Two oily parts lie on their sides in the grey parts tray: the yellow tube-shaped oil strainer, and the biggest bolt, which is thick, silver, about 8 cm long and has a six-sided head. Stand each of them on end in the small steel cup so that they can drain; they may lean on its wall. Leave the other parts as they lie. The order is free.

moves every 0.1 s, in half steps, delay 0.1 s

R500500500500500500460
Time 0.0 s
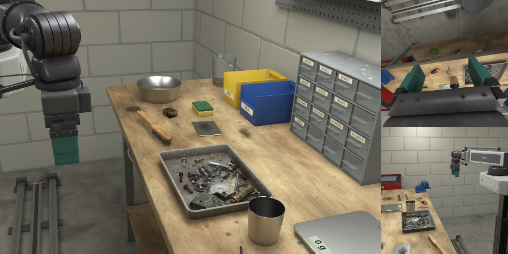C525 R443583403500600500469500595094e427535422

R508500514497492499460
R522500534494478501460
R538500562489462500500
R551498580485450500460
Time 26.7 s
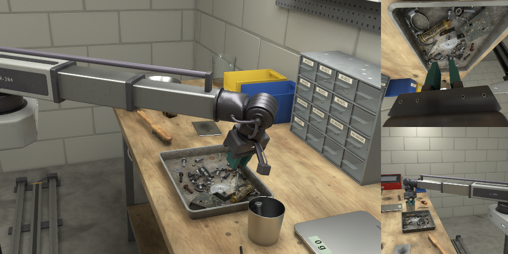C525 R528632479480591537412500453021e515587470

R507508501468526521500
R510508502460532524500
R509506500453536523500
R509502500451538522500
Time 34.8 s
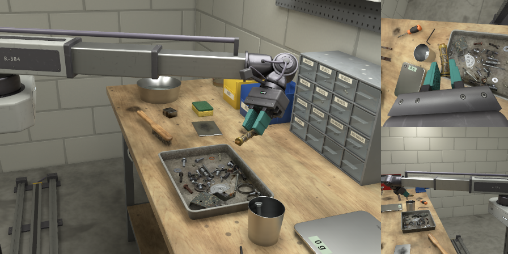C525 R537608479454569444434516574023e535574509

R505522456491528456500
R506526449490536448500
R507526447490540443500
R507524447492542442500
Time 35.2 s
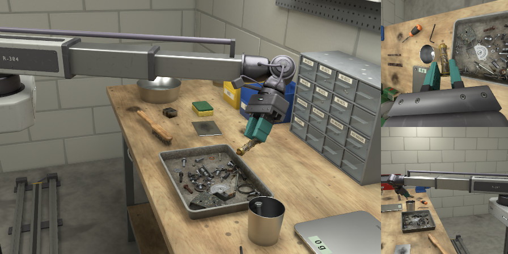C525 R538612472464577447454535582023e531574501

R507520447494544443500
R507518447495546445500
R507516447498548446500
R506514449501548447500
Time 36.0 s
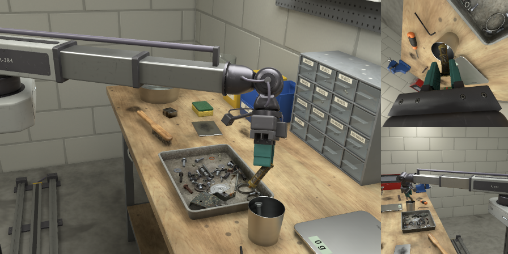C525 R541618451497590457543540581023e519574479

R506500449508552448500
R507498451511550451500
R506498460510542458500
R505496467509532467500
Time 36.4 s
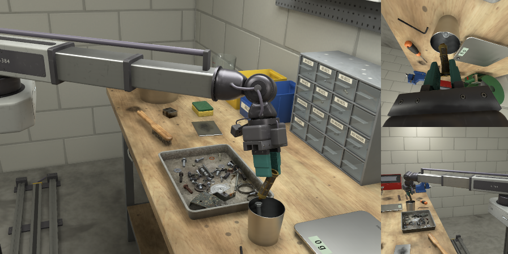C525 R542619441513591460578515561023e512574469

R503496481504520480500
hold
hold
hold
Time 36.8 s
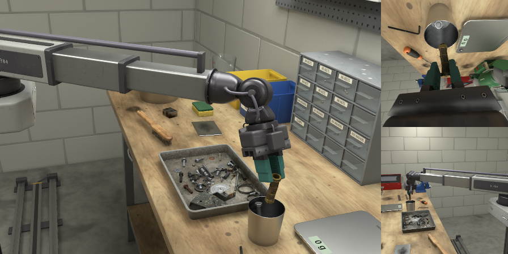C525 R543618437521590461588500548023e510574465

R500504500
R500516500e499514498
R500532500e499532498
R500548500e499542498
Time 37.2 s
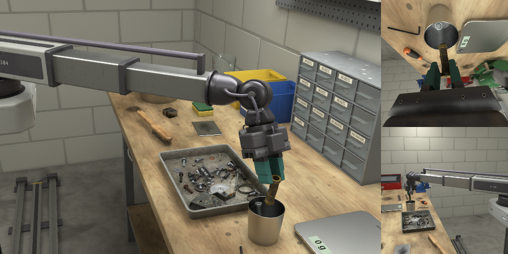C525 R543620437521590461588500548023e510575465

R500558500e502548495
R500562500e502550495
R500562500e500550496
R500560500e499548498
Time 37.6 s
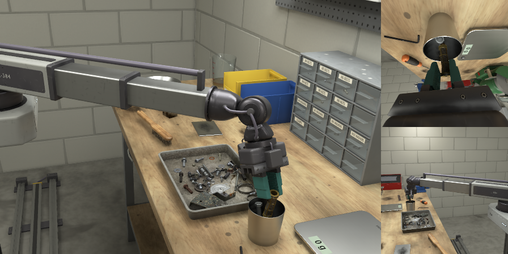C525 R543631437520590462588500548023e510587465

R500560500e499548498
R500554500e498548501
R500542500e495544504
hold
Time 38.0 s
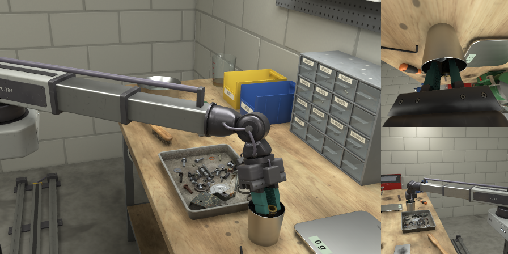C525 R543640436520590462588500548023e510595465

hold
hold
R500500500
hold
hold
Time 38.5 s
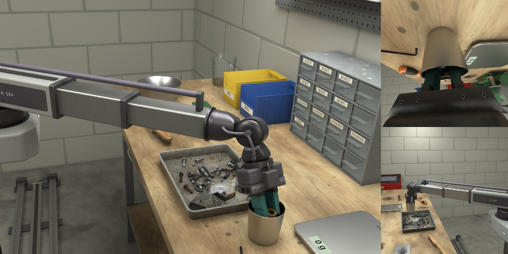C525 R543642437521590461588500548023e510598465

R500502500500500500504
hold
hold
hold
hold
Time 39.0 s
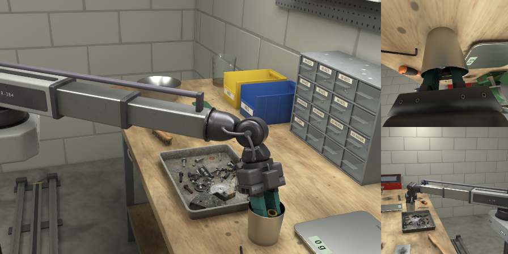C525 R543642437521590461588500548027e510598465

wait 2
R500494500
R500482500e500482500
R500464500e498466501
R500450500e498454501
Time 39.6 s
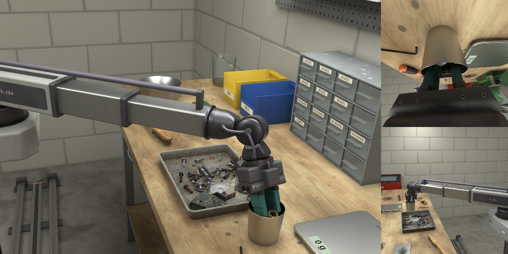C525 R543640437521590461588500548027e510597465

R500446500e498450501
R500452500e499452498
R500468500e499466498
hold
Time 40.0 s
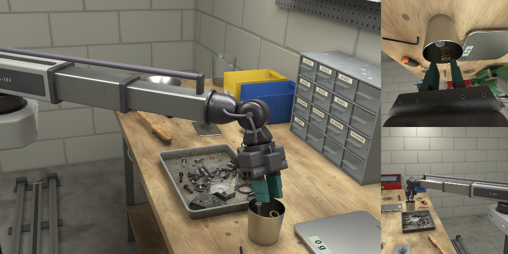C525 R543630437521590461588500548027e510587465

hold
hold
R478500510500500500540
R454500520500500500540
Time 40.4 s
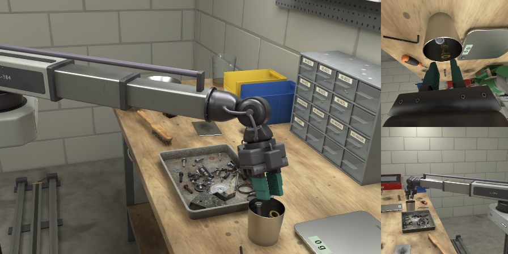C525 R543629437521590461588500548027e510585465

R429498532500500500540
R416500538500500500540
R407500542500500500540
R407500542500500500540
